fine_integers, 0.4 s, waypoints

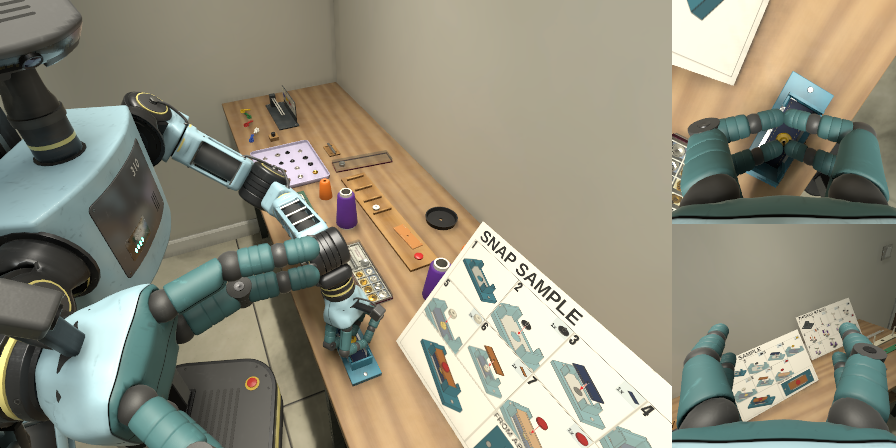R 408 -394 491, 100 -3 -7, -4 -97 -22, 112, tips 19 -66 131, 19 66 131, -19 66 131, -19 -66 131. L 474 -110 34, 24 -23 -94, -69 -73 0, 0, tips 19 7 108, 19 -7 108, -19 -9 109, -19 8 109. Base. Camera 433 -515 703, 2 75 -66, 100 -6 -4
40769,-39402,49108,-21885,2824,-20424,11170,1857,-6586,13115,1857,6571,13121,-1857,6571,13121,-1857,-6570,13121,47387,-10951,3394,27677,-11029,4687,0,1857,658,10824,1857,-714,10831,-1857,-852,10879,-1857,840,10888,0,0,0

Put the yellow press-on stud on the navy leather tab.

40777,-39349,49125,-21877,2800,-20445,11170,1857,-6583,13116,1857,6567,13123,-1857,6567,13123,-1857,-6567,13123,47359,-10971,3091,27621,-10992,4611,0,1857,578,10756,1857,-637,10729,-1857,-646,10739,-1857,633,10743,-9,7,1
